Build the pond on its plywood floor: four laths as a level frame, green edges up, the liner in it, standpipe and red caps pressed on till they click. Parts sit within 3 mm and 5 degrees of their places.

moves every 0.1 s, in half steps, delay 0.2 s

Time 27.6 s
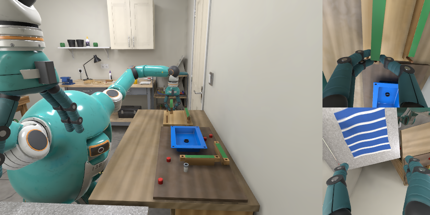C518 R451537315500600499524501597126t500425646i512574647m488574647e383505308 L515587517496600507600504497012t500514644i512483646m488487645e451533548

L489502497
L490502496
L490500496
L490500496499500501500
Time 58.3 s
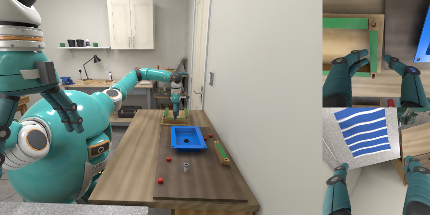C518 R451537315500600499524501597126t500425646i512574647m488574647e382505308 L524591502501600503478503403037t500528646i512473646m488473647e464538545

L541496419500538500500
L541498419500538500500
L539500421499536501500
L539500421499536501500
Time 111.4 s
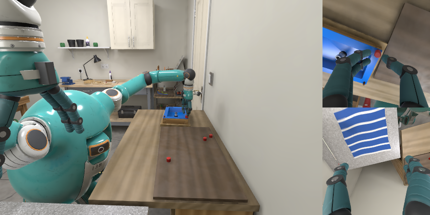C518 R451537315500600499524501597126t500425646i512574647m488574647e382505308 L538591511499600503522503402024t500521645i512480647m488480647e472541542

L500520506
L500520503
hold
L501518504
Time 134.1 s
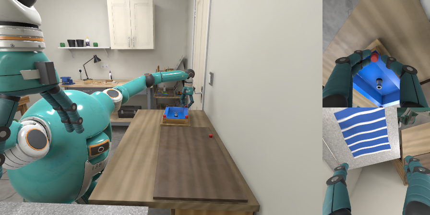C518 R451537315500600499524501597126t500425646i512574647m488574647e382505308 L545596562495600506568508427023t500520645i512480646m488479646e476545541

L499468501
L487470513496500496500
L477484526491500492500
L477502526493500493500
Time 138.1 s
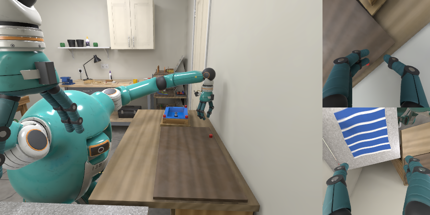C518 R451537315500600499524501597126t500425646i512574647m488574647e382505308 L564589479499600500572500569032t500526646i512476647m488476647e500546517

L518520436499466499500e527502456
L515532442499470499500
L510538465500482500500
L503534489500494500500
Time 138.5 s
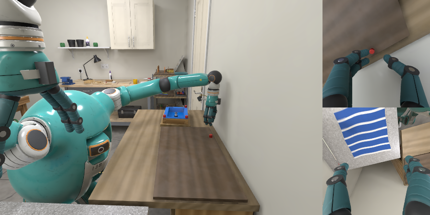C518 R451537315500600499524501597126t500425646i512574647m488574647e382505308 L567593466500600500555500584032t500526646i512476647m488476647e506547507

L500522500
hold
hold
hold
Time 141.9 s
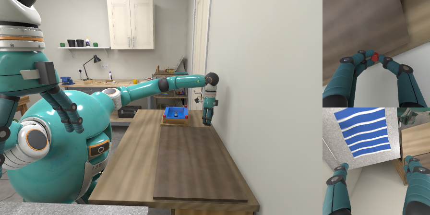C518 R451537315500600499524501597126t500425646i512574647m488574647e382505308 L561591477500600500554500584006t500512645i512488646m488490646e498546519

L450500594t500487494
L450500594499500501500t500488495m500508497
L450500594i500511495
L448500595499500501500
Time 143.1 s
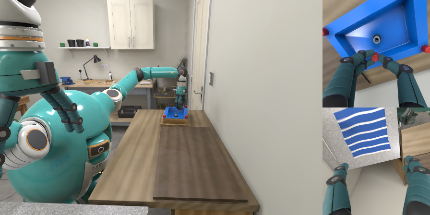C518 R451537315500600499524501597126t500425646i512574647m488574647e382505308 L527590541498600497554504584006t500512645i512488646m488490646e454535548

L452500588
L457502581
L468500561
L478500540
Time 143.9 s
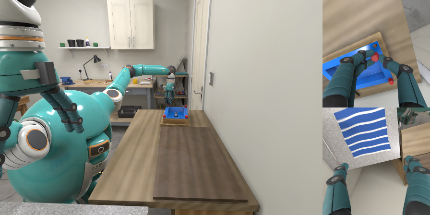C518 R451537315500600499524501597126t500425646i512574647m488574647e382505308 L514590565497600496554505584006t500512645i512488646m488490646e443532549

hold
L499500501
L494502503499500501500
L490504504
L490504504499498501500
L490502504
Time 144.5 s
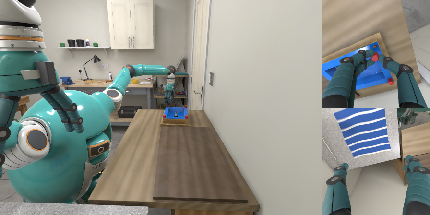C518 R451537315500600499524501597126t500425646i512574647m488574647e382505308 L514591565496600496554505584006t500512645i512488646m488490646e443532549

L492502503500500503500
L492504503
L493504504
L493504504
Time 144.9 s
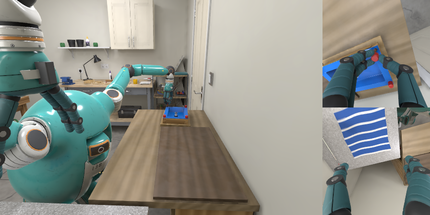C518 R451537315500600499524501597126t500425646i512574647m488574647e382505308 L511591566495600496553506585006t500512645i512488646m488490646e442531549

L494508503499498501500
L496510501
L499510501500500500500
L500510500
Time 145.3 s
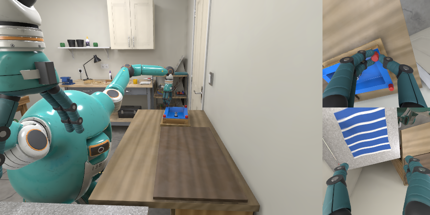C518 R451537315500600499524501597126t500425646i512574647m488574647e382505308 L510593567494600495552507585006t500512645i512488646m488490646e442531549

L500510500
L500510500
hold
hold
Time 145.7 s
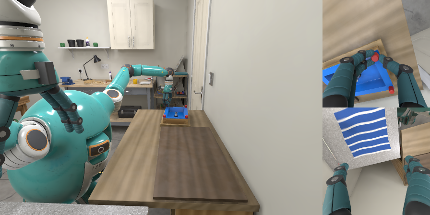C518 R451537315500600499524501597126t500425646i512574647m488574647e382505308 L510595567495600495553507585006t500512645i512488646m488490646e442531549

hold
Lt500494498i500506498m500504499
Lt500500499i500501500m500501500
Lt500501500i500499500m500499500
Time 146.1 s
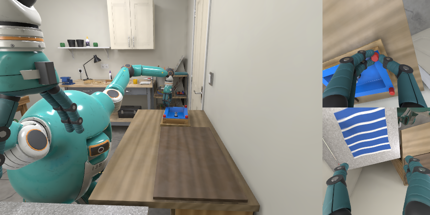C518 R451537315500600499524501597126t500425646i512574647m488574647e382505308 L510595567495600495553507585006t500512645i512488646m488490646e441531549

Lt500503500i500497500m500497500
Lt500503500i500496500m500496500
Lt500506500i500494500m500493500
Li500494500m500492500
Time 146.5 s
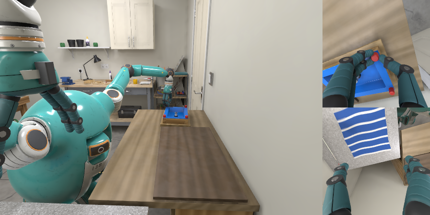C518 R451537315500600499524501597126t500425646i512574647m488574647e382505308 L510595567495600495553507585013t500515645i512484647m488487646e441531549

Li500497500m500494500
Lm500497500
Lt500501500
L499490499
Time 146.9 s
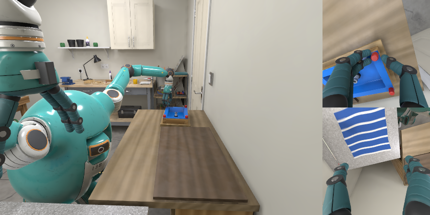C518 R451537315500600499524501597126t500425646i512574647m488574647e382505308 L510595567495600495553507585023t500520645i512480647m488480646e441531549

L499474499
L494470492503500497500e484500501
L484482476506500494500
L480496472507500493500
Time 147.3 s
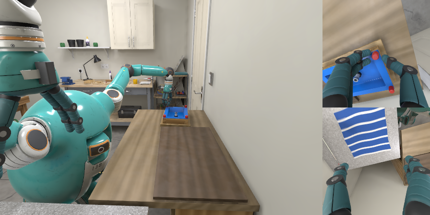C518 R451537315500600499524501597126t500425646i512574647m488574647e382505308 L509591566495600496553506585024t500521645i512480647m488480646e440531549

L484508479507500496500
L494518489503500497500
L500522497
L499520499t500501501
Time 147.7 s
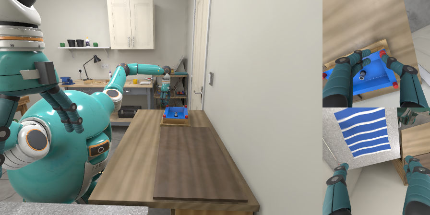C518 R451537315500600499524501597126t500425646i512574647m488574647e382505308 L506592562499600501553500585024t500521645i512480647m488480646e433529548

hold
Lt500502502
hold
hold
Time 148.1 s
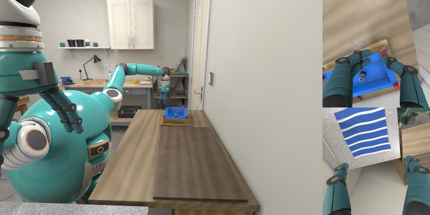C518 R451537315500600500524501597126t500425646i512574647m488574647e382505308 L506592562501600501553498585023t500520644i512480647m488480646e433529548

L500504500t500513502i500491500m500491500
L500492500t500525502i500482500m500482500
L499474501t500528501
L497454497t500515499
L491430489500500500500t500501499e492498500
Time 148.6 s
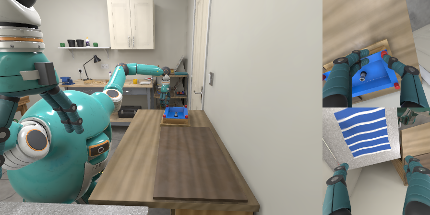C518 R452537315500600499524501597126t500425646i512574647m488574647e383505308 L506591562500600501553500585049t500535647i512469647m488469647e433529548

L483418480t500494499e487496499
L476420473e482492496
L473432470t500497500e482492496
L480450475
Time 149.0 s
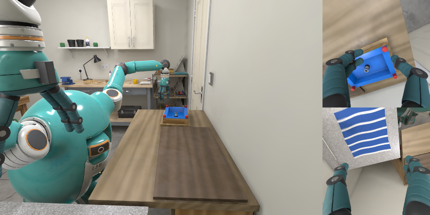C518 R451537315500600499524501597126t500425646i512574647m488574647e382505308 L504576559500600501553500585062t500541645i512462647m488462646e430527548

L487468485
L493486493
L499496499499500499500
hold
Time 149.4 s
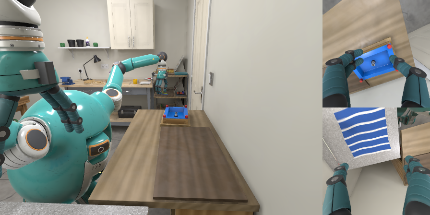C518 R451537315500600499524501597126t500425646i512574647m488574647e382505308 L500566554500600501553500585060t500539645i512462647m488462646e428526547

hold
hold
hold
hold
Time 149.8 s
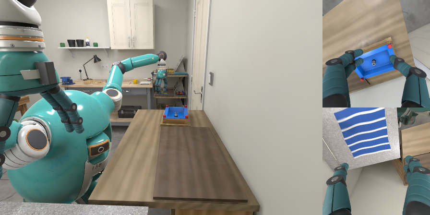C518 R451537315500600499524501597126t500425646i512574647m488574647e382505308 L500566554500600500553500585060t500539645i512462647m488462646e428526547

hold
hold
hold
hold
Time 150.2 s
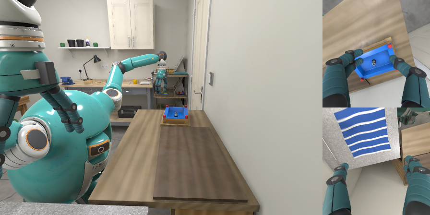C518 R451537315500600499524501597126t500425646i512574647m488574647e382505308 L500566554500600500553500585060t500539645i512462647m488462646e428526547

hold
hold
hold
hold
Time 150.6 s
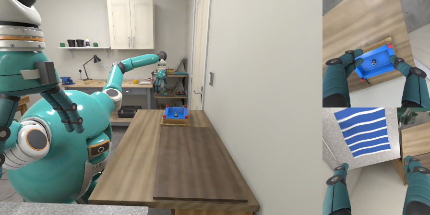C518 R451537315500600499524501597126t500425646i512574647m488574647e382505308 L500566554500600500553500585060t500539645i512462647m488462646e428526547

done
